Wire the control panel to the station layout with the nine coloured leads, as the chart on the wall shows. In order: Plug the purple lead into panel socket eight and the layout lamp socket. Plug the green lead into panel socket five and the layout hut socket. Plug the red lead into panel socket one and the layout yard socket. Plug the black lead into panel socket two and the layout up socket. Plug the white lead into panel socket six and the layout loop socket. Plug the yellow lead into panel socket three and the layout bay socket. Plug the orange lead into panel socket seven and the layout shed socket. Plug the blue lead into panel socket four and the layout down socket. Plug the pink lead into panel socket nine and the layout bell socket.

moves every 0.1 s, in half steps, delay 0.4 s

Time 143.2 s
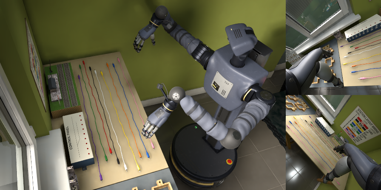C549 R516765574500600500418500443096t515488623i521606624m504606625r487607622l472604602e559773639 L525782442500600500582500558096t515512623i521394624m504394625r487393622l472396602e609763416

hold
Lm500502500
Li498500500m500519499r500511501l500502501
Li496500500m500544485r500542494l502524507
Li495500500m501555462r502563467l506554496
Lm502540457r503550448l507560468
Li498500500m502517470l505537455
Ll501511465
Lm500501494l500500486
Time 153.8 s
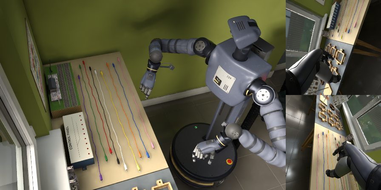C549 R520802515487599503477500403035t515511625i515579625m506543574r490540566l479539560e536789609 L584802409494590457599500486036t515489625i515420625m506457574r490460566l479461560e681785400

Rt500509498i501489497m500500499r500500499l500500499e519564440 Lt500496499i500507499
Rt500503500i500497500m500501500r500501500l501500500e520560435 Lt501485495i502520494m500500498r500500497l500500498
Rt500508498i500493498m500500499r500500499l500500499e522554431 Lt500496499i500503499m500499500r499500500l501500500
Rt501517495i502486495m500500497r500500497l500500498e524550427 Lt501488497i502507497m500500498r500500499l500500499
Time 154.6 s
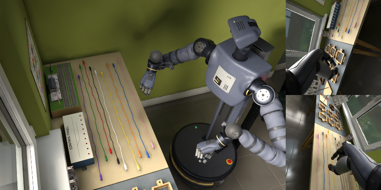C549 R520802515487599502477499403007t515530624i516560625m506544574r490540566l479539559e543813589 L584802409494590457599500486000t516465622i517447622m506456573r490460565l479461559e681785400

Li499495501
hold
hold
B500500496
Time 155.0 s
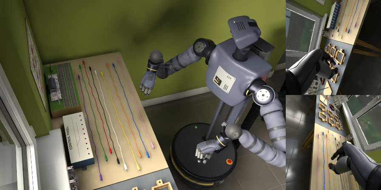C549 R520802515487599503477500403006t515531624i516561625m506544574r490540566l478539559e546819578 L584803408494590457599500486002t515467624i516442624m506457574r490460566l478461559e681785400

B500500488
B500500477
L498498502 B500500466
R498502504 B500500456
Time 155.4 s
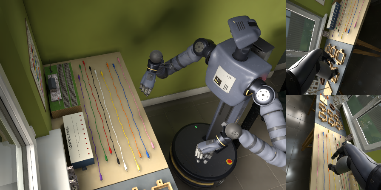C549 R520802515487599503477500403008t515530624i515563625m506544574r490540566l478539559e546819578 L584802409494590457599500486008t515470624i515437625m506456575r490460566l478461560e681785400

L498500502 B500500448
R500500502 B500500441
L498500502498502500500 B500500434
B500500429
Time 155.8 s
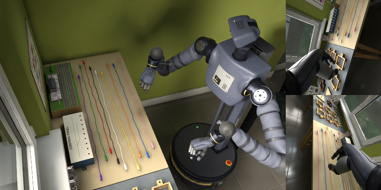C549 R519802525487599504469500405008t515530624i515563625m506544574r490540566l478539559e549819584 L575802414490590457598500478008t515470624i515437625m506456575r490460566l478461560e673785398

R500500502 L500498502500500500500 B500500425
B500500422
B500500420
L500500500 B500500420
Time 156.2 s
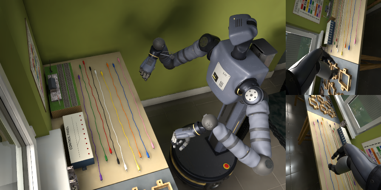C549 R520802550488599506452500412008t515530624i515563625m506544574r490540566l478539559e560819601 L554802430482590460591500459008t515470624i515437625m506456575r490460566l478461560e649786396

B500500422
B500500424
B500500429
B500500434
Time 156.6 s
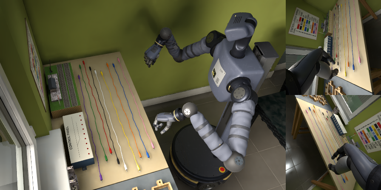C549 R528802579490599509433500426008t515530624i515563625m506544574r490540566l478539559e578819620 L532802455473590465580500439008t515470624i515437625m506456575r490460566l478461560e617786399

B500500441
B500500449
B500500458
R500498498 L500500498 B500500467
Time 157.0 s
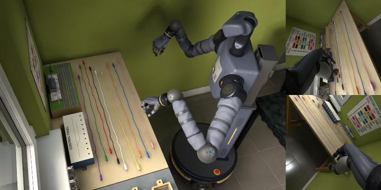C549 R543802607492599511417500445008t515530624i515563625m506544574r490540566l478539559e605819635 L516802486466590473562500422008t515470624i515437625m506456575r490460566l478461560e581786413

B500500476
R500500498 L502500496 B500500487
R498500496 B503500496
B512500499
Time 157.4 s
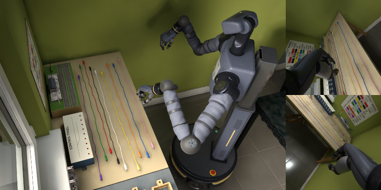C549 R553802620494599512411500455008t515530624i515563625m506544574r490540566l478539559e617819639 L512802502462590477552500415008t515470624i515437625m506456575r490460566l478461560e569786421

B525500498
R494504504500500498500 B538500496
B549500494
B557500492
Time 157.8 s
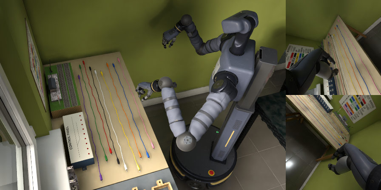C549 R555802623494599512409499458008t515530624i515563625m506544574r490540566l478539559e620819641 L510802507461590479549500413008t515470624i515437625m506456575r490460566l478461560e562785425

B560499492
B560499491
B557500493
B550500495
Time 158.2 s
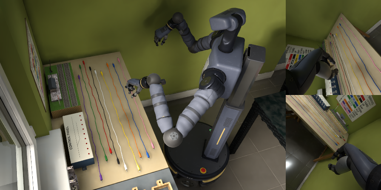C549 R539802629495599512409500460008t515530624i515563625m506544574r490540566l478539559e608819645 L493802514461590479548500412008t515470624i515437625m506456575r490460566l478461560e548785430

B540500495
B528500496
B514500498
B504500503
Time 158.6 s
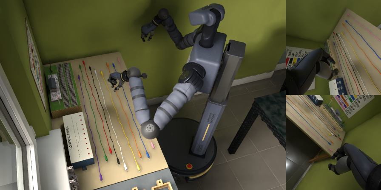C549 R515803641495599512408500462008t515530624i515563625m506544574r490540566l478539559e581819656 L465803526461590480546500411008t515470624i515437625m506456575r490460566l478461560e516785442

B500500513
B501500526
R496500498 L498502496 B502500538
L496502496 B503500549
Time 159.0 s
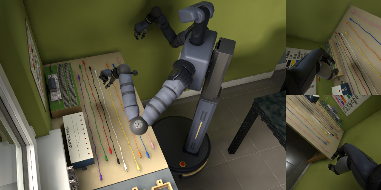C549 R508803644496599512407501463008t515530624i515563625m506544574r490540566l478539559e575819659 L458803530461590480545500411008t515470624i515437625m506456575r490460566l478461560e507785446

R498500496 B503500558
L502498498500498500500 B504500565
B504500571
B505500575
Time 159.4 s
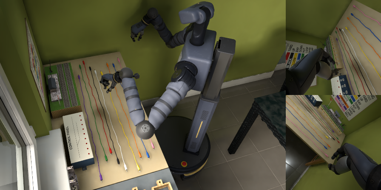C549 R500802636494599512411500455008t515530624i515563625m506544574r490540566l478539559e567819657 L460802518462590477553500415008t515470624i515437625m506456575r490460566l478461560e514785440

R498500500 L500500498 B505500577
B505500578
B504500576
B504500572
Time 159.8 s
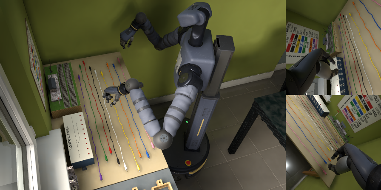C549 R481802612491599510424500435008t515530624i515563625m506544574r490540566l478539559e539819647 L469802488469590469571500430008t515470624i515437625m506456575r490460566l478461560e542785423

B504500567
L500500502 B504500560
B504500551
L498500502 B503500540
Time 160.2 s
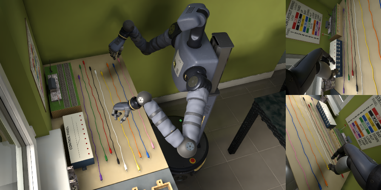C549 R469802588490599508438500421008t515530624i515563625m506544574r490540566l478539559e521819636 L482802464476590463584500446008t515470624i515437625m506456575r490460566l478461560e564785416

B502500529
R502500504 B501500517
R500500506 L498500504500502500500
R500500504
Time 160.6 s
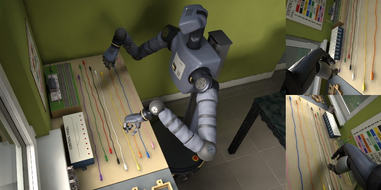C549 R462802565488599507453500412008t515530624i515563625m506544574r490540566l478539559e505819621 L497802446483590460592500461008t515470624i515437625m506456575r490460566l478461560e587785413

L500500502
hold
hold
R495498522502502504500e505490534 L500500502
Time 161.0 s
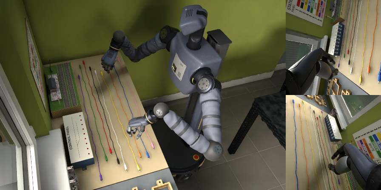C549 R462802560488599506457500410008t515530624i515563625m506544574r490540566l478539559e501819616 L501802442484590459593500464008t515470624i515437625m506456575r490460566l478461560e594785413

R487498548504502510500e512478572 L498500506
R480496576508504516500e525464609 L498498510
R474496595510504520500e539452627 L498498510
R472496603510504520500e553462607 L498498508
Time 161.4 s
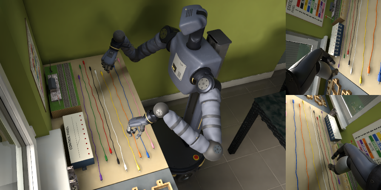C549 R462802561488599506456500410008t515530624i515563625m506544574r490540566l478539559e501819616 L501802442484590459593500464008t515470624i515437625m506456575r490460566l478461560e594785413

R472496601510506520500e556484571 L498500506
R472496599511506522500e557498547
R472496597513504522500e555504535
R476496587510504518500e547506523 L500500502
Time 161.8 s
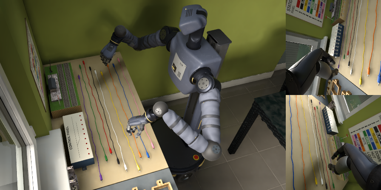C549 R456801579476596513454501411008t515530624i515563625m506544574r490540566l478539559e506811637 L500802444484590459593500464008t515470624i515437625m506456575r490460566l478461560e593786413

R480498572508504514500e534508513 L500500504
R487500548506504510500e524506507 L498500504
R493500528e512502504
R496498512502502502500 L498500502
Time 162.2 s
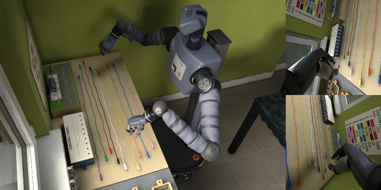C549 R449800602461589522450500413008t515530624i515563625m506544574r490540566l478539559e521810650 L500802445484590459593500464008t515470624i515437625m506456575r490460566l478461560e592787413

hold
hold
hold
hold
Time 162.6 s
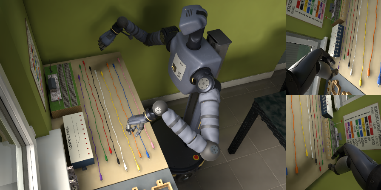C549 R447800610457587525449500414008t515530624i515563625m506544574r490540566l478539559e524811651 L500802445484590459593500464008t515470624i515437625m506456575r490460566l478461560e591787413

hold
R500500498
hold
R500500498 L502500498
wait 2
R492506496502500504500 L492506494496498502500
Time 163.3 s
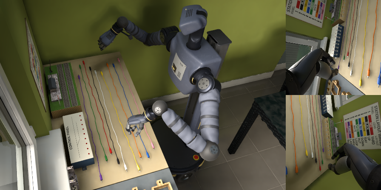C549 R447800610457587526448500414008t515530624i515563625m506544574r490540566l478539559e524811651 L500802445484590459593500464008t515470624i515437625m506456575r490460566l478461560e591787413

R484514490502502508500 L482514484490496506500
R470526483504504516500 L467526471482492510500
R457536477507506522500 L455536459476490515500
R447544471507506526500 L447542453474488519500
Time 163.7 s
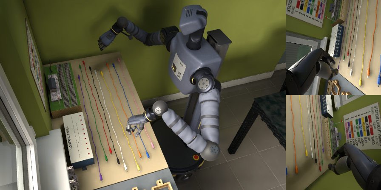C549 R447800610457587526448500414008t515530624i515563625m506544574r490540566l478539559e524811651 L500802445484590459593500464008t515470624i515437625m506456575r490460566l478461560e591787413

R441548467507508526500 L441548449472486517500
R437552467507512522500e499540448 L435554446476480513500
R433556468504514516500 L433556442484474508500
R433560466500518506500 L433558442494470504500
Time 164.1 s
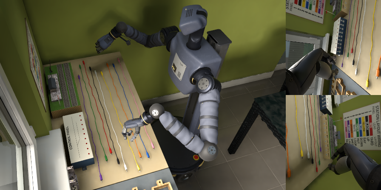C549 R439806606448580531446496416008t515530624i515563625m506544574r490540566l478539559e526816647 L492808438480582446595504470008t515470624i515437625m506456575r490460566l478461560e589793416

R435560468496520498500 L437554443504468502500
R437556469492520492500 L443550449510468500500
R441554471490520488500 L449544455514470500500
R445552473488520486500 L453542459518470500500
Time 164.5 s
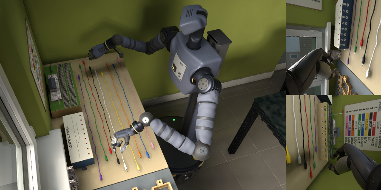C549 R427816600441571538440492420008t515530624i515563625m506544574r490540566l478539559e525822639 L480818427482572433598507482008t515470624i515437625m506456575r490460566l478461560e582800421

R449548477488520484500 L455540459518470500500
R460538483490516488500 L463534465514474502500
R472528487492510492500 L471528473512480502500
R484516494494508496500 L480516482508488502500
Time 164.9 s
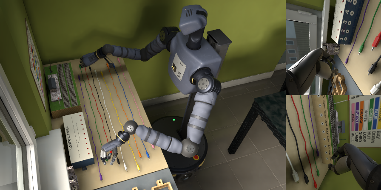C549 R413828594451576543428493431008t515530624i515563625m506544574r490540566l478539559e516826625 L468829416498576435600507506008t515470624i515437625m506456575r490460566l478461560e569805428

R492508496 L488508490504494502500
R496504498498502498500
hold
R500498500500500500500
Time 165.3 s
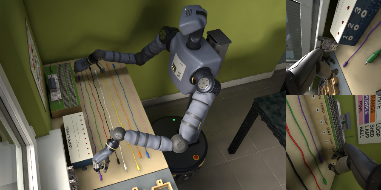C549 R405838590463583542420495440008t515530624i515563625m506544574r490540566l478539559e509825615 L460838409510583445597505526008t515470624i515437625m506456575r490460566l478461560e558806434

hold
hold
hold
hold
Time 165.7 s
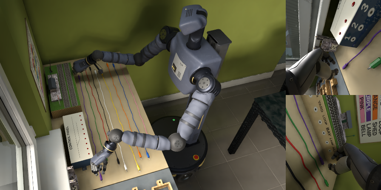C549 R404839589466584541419495442008t515530624i515563625m506544574r490540566l478539559e508825613 L458839407511584447596505528008t515470624i515437625m506456575r490460566l478461560e556805436

L500500498500498500500
L502500498
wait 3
R500510500508500506500t500499500i500502500 L500508502492500498500
R500520500516502512500 L498520504482500494500
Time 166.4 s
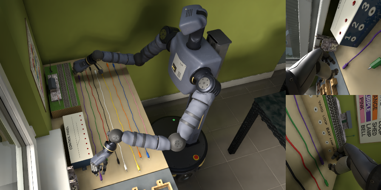C549 R404839589465584541419495442008t515530624i515563625m506544574r490540566l478539559e508825613 L458839407511584447596505529008t515470624i515437625m506456575r490460566l478461560e556805436

R502530498520502516500 L498530506476500493500
R502534498522502517500 L498532506472498491500
R502538494524502517500 L500536504472498491500
R500534496524502515500 L498536504472498491500
R502526496520502514500 L500532502476498493500
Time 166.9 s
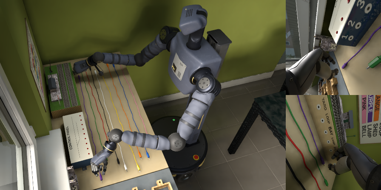C549 R404841590462580546418495442009t515529624i515564625m506544574r490540566l478539559e509826613 L459841407513580442596505529008t515470624i515437625m506456575r490460566l478461560e556806437

R502522498516502510500 L500524504482500496500
R502514498510500508500 L500516502490500496500
R502508498506502504500 L500510502494500498500
R502504500502514502500
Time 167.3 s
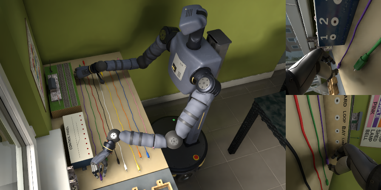C549 R404848590453564561418495443010t515529624i515564625m506543574r490540566l478539559e515830610 L459848408519564425596505529008t515470624i515437625m506456575r490460566l478461560e552809443

R502500502500526500500 L500504500t502500501
R504500500500532500500
R504500500502534500500e483496452 Lt503500501
R504502498502534500500e473488467 Le498494496
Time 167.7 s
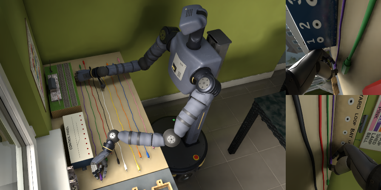C549 R404850589451558566418495443010t515529624i515564625m506543574r490540566l478539559e517831608 L459851408521558421596505529008t514470624i515437625m506456575r490460566l478461560e551810445

R504502500500532500500e469484479 Lt504501500
R502504500500520500500t500499500
R500506500 Lt505501500
hold
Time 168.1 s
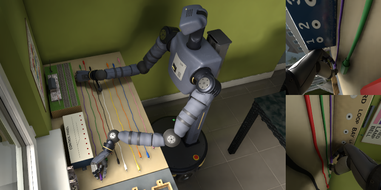C549 R405850590469557576406495466010t515529624i515565625m506543574r490540566l478539559e513830597 L459851408521558421596506529007t513469625i515437625m506456575r490460566l478461560e551810444

Lt506501500
Rt502498501
Rt503498501
Rt502503500i500497500 L498504502500500500500t504497501i500504500
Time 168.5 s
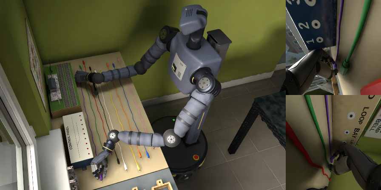C549 R406851590478557579403495477009t514530624i515565625m506543574r490540566l478539559e510829596 L459851408520558421596506529008t513470624i515437625m506456575r490460566l478461560e551809444

Rt502505500i500496500 Lt502496500
Ri500496500 Lt502495500i501505500
Rt501505500i500495500 Lt502494500i501505500
Rt502505500i501495500 Li501505500
